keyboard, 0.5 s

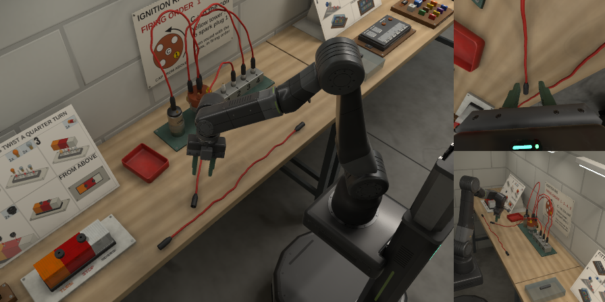R -102 1042 795, -17 96 -23, 98 18 2, 38. Base. Camera 1118, -2 77 64, 100 3 0

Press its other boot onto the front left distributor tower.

> a16 f14 s40 k8 e8 l10
